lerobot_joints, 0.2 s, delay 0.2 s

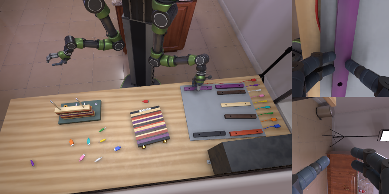R joints 50 -20 135 0 -80 0, 359 -552 968, 62 -74 -26, 17 -20 97, 34, tips 0 -26 146, 12 25 146, -12 25 146. L joints 83 -10 130 35 -97 130, 182 532 892, 0 0 -100, 93 37 0, 14, tips 0 16 143, 12 -16 145, -12 -16 145. Torso joints 608. Base. Camera 899 387 1923, -45 -15 -88, -32 95 0
{"right_j1.pos": 50.0, "right_j2.pos": -19.8, "right_j3.pos": 134.7, "right_j4.pos": 0.0, "right_j5.pos": -79.9, "right_j6.pos": -0.2, "right_grip.pos": 27, "right_thumb_x.pos": 0.0, "right_thumb_y.pos": -26.5, "right_thumb_z.pos": 145.8, "right_index_x.pos": 11.5, "right_index_y.pos": 24.9, "right_index_z.pos": 146.5, "right_middle_x.pos": -11.5, "right_middle_y.pos": 24.9, "right_middle_z.pos": 146.5, "left_j1.pos": 83.0, "left_j2.pos": -10.0, "left_j3.pos": 130.5, "left_j4.pos": 34.7, "left_j5.pos": -96.7, "left_j6.pos": 130.5, "left_grip.pos": 11, "left_thumb_x.pos": 0.0, "left_thumb_y.pos": 15.8, "left_thumb_z.pos": 143.0, "left_index_x.pos": 11.5, "left_index_y.pos": -15.6, "left_index_z.pos": 144.6, "left_middle_x.pos": -11.5, "left_middle_y.pos": -15.5, "left_middle_z.pos": 144.6, "t1.pos": 607.6, "forward.pos": 0.0, "left.pos": 0.0, "turn_left.pos": 0.0}

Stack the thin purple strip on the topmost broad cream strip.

{"right_j1.pos": 50.0, "right_j2.pos": -19.8, "right_j3.pos": 134.7, "right_j4.pos": 0.0, "right_j5.pos": -79.9, "right_j6.pos": -0.2, "right_grip.pos": 27, "right_thumb_x.pos": 0.0, "right_thumb_y.pos": -26.1, "right_thumb_z.pos": 144.9, "right_index_x.pos": 11.5, "right_index_y.pos": 24.3, "right_index_z.pos": 146.4, "right_middle_x.pos": -11.5, "right_middle_y.pos": 24.3, "right_middle_z.pos": 146.4, "left_j1.pos": 81.2, "left_j2.pos": 2.7, "left_j3.pos": 126.2, "left_j4.pos": 54.3, "left_j5.pos": -105.1, "left_j6.pos": 140.6, "left_grip.pos": 0, "left_thumb_x.pos": 0.0, "left_thumb_y.pos": -9.3, "left_thumb_z.pos": 129.7, "left_index_x.pos": 11.5, "left_index_y.pos": 2.4, "left_index_z.pos": 137.6, "left_middle_x.pos": -11.5, "left_middle_y.pos": 2.5, "left_middle_z.pos": 137.6, "t1.pos": 607.7, "forward.pos": 0.0, "left.pos": 0.0, "turn_left.pos": 0.0}
